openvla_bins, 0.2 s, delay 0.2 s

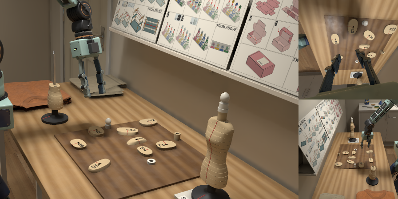R -199 -35 1330, 17 98 12, 65 -21 73, 58. Base. Camera 634, 7 -94 -33

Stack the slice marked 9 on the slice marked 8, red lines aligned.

160 157 125 125 142 131 107 128 128 128
